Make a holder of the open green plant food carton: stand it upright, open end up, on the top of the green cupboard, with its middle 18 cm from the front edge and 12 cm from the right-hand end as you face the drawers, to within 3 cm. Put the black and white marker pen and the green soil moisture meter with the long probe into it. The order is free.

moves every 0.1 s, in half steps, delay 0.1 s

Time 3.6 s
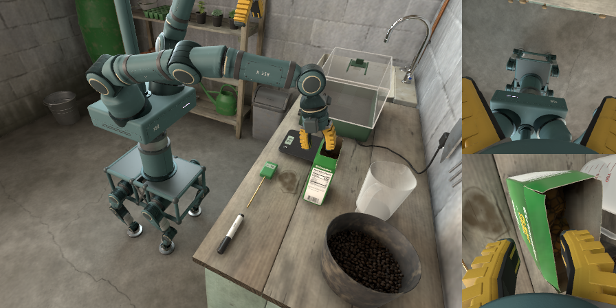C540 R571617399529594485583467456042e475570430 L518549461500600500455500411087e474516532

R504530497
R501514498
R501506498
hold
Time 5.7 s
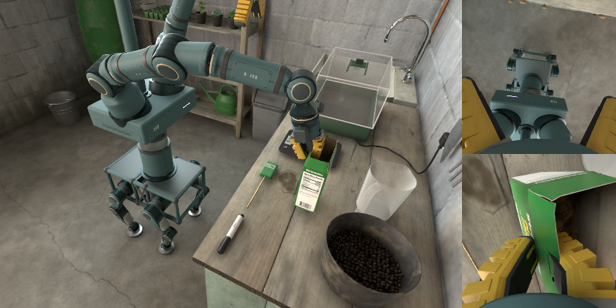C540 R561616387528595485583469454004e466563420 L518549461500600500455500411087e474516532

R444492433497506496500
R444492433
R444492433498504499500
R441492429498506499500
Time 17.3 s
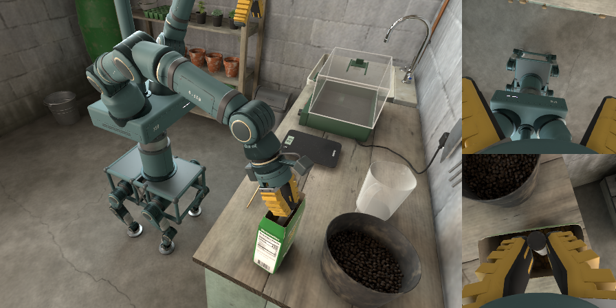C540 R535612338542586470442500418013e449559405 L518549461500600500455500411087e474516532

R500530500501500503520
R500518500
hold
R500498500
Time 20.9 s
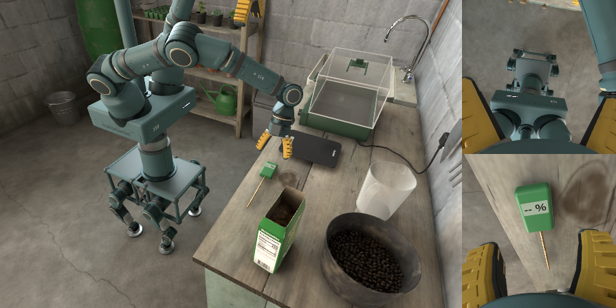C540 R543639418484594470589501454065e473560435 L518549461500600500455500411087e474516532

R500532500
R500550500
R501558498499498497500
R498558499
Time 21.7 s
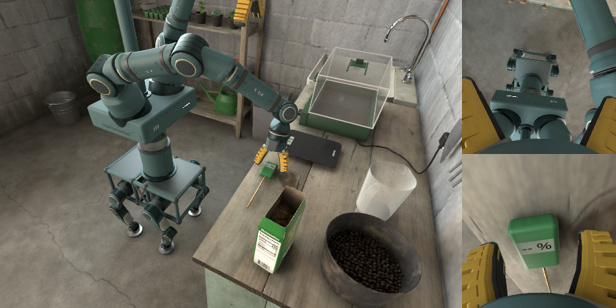C540 R543655418485594469589499455065e476568435 L518549461500600500455500411087e474516532

R500504500
hold
hold
R500500500500500500468
hold
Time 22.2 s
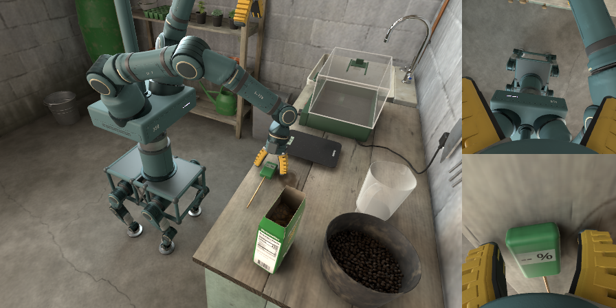C540 R543657418486594469589499455065e477569435 L518549461500600500455500411087e474516532

hold
hold
hold
hold
hold
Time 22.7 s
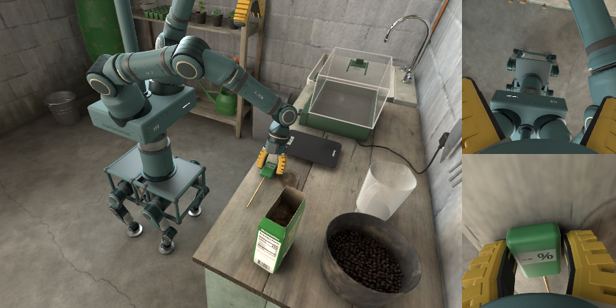C540 R543657418485594469589499455043e477569435 L518549461500600500455500411087e474516532

hold
R500498500
R500484500500500500490
R501464498
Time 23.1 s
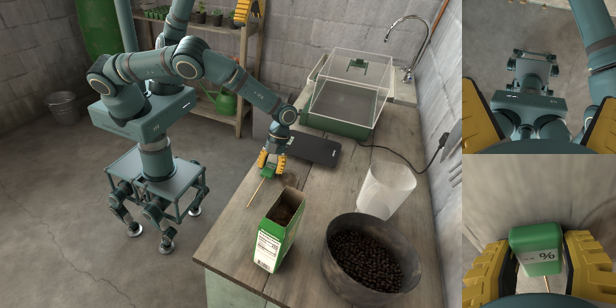C540 R543657418485594469589499455042e477569435 L518549461500600500455500411087e474516532

R500436491
R500418482
R499404466
R498400453499504497500
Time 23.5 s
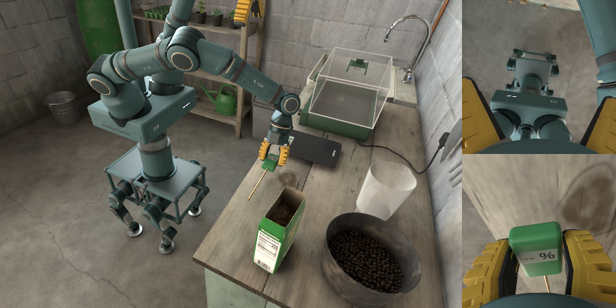C540 R543643415486594469589499455042e474563434 L518549461500600500455500411087e474516532

R497400445494512488500
R497402445490522475500
R497400445487534463500
R497400445485542453500
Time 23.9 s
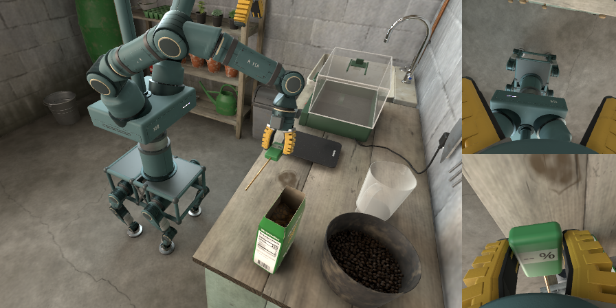C540 R542623404493594466583486446042e467553432 L518549461500600500455500411087e474516532

R497400445486544447500e440434491
R497400445489544444500
R497402445494542444500
R498404444498540444500
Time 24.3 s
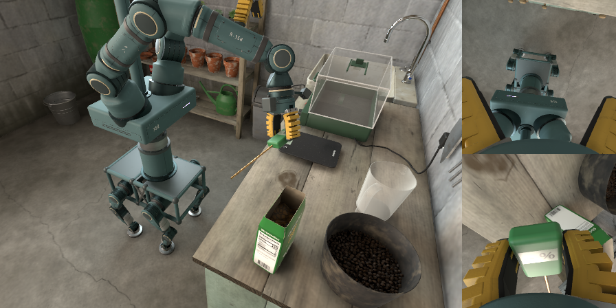C540 R542602393516589457551455427042e455539430 L518549461500600500455500411087e474516532

R499406442501540443500
R499404437505538440500
R498410435507536439500
R496412429510534438500
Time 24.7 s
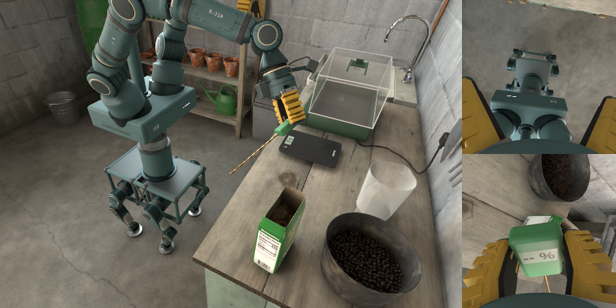C540 R542585382536580451513444418042e445531429 L518549461500600500455500411087e474516532

R495416422515532436500
R495422418517530437500
R495432409520528436500
R497446405523524438500
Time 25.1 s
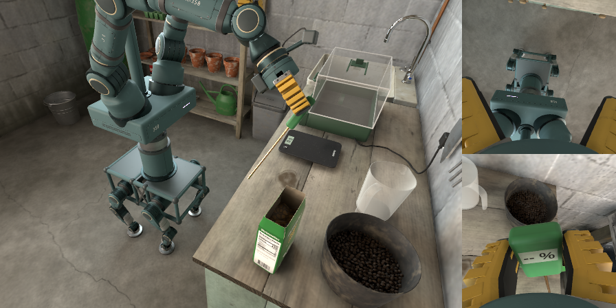C540 R541566365558562447465460415042e437528426 L518549461500600500455500411087e474516532

R497464405523520442500
R496484416520514450500
R498494435516510461500
R497500456513506473500
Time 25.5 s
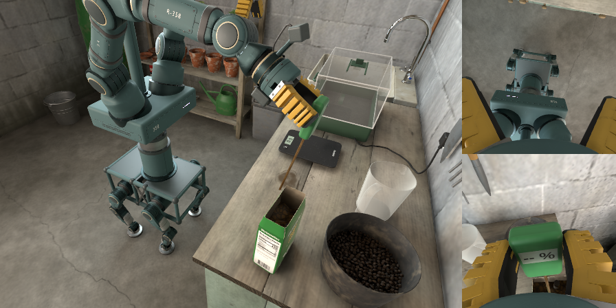C540 R540560346572545448445492417042e434532419 L518549461500600500455500411087e474516532

R498500481
hold
R502500501498500499500
hold
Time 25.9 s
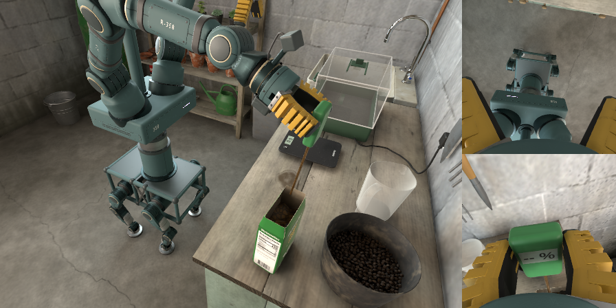C540 R540560342575541448443500418042e433534415 L518549461500600500455500411087e474516532

R500500500
R500502500
R500518500502500501500
R500540500
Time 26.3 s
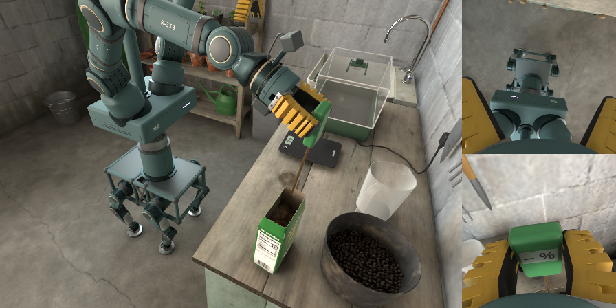C540 R540560342575541448443500418042e433534415 L518549461500600500455500411087e474516532

R500564500501500503500
R502582501501500503500
R502592501503500504500
R502596501503500504500
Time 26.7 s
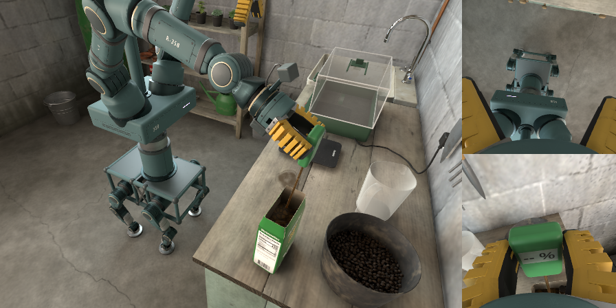C540 R540574342574543448443500418042e435536415 L518549461500600500455500411087e474516532

R500598500503500504500
R500594500503500504500
R499590502
R499584502501500503500
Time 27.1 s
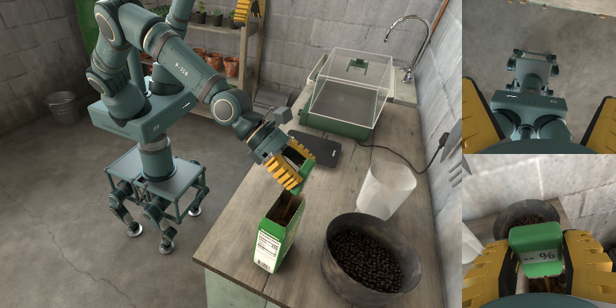C540 R540594342573545449443500418042e441540414 L518549461500600500455500411087e474516532

R500566500501500503500
R500550500
R500538500502500501500
R499532502502500501517
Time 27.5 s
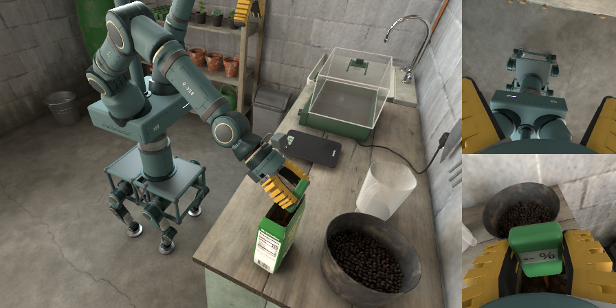C540 R540607342573547450443500418042e446544414 L518549461500600500455500411087e474516532

R500518500
hold
hold
hold
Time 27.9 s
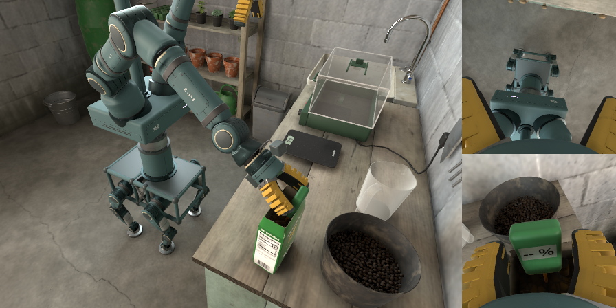C540 R540610342573547450443500418058e447546413 L518549461500600500455500411087e474516532

hold
R488496507
R476490517
R463480526
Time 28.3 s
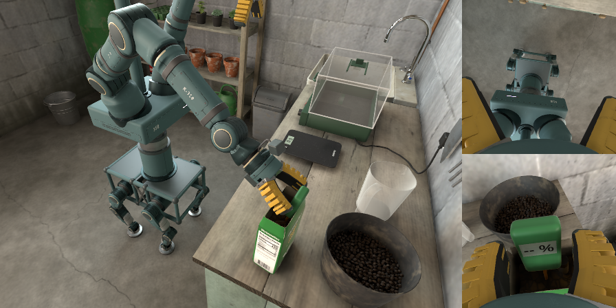C540 R540610343572547450443500418058e447545414 L518549461500600500455500411087e474516532

R455472534
R445462540
R438450546
R433442547
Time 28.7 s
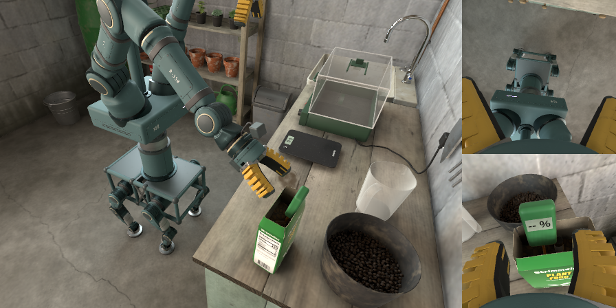C540 R529603351572547450443500418058e441535419 L518549461500600500455500411087e474516532

R435442547
R442446541
R452454535
R465466526
